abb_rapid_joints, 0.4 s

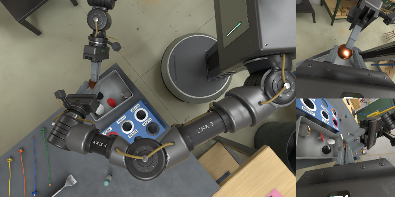R joints 89 10 -114 86 3 0 -167, 595 159 174, 23 90 -36, 29 29 91, 4. L joints 95 29 -107 59 -61 61 -135, 606 183 176, -26 -75 -61, -95 9 29, 46. Torso joints 706. Camera 402 293 940, 0 -5 -100, -100 7 0
T_ROB_R: MoveAbsJ [89.2,9.7,-114.5,85.5,3.4,0.2,-167.0], vmax, fine, tool0;
T_ROB_R: g_MoveTo 4.4;
T_ROB_L: MoveAbsJ [94.8,29.4,-106.8,59.1,-61.1,61.2,-135.2], vmax, fine, tool0;
T_ROB_L: g_MoveTo 46.2;
Set_torso [706.5];

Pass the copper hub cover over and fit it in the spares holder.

T_ROB_R: MoveAbsJ [89.2,9.7,-114.5,85.4,3.4,0.2,-167.0], vmax, fine, tool0;
T_ROB_R: g_MoveTo 18.3;
T_ROB_L: MoveAbsJ [94.8,29.4,-106.8,59.0,-61.1,61.2,-135.1], vmax, fine, tool0;
T_ROB_L: g_MoveTo 36.6;
